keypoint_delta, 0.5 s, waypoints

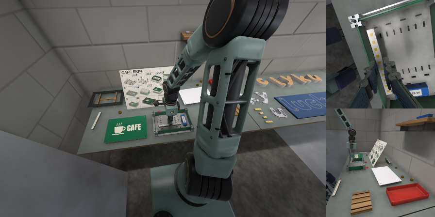R 44 613 379, 2 99 -13, -14 13 98, 13. Base. Head -8 50. Camera 690, 0 77 64, 100 0 0

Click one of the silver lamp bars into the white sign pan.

R502524500497501512502498488 B500500500
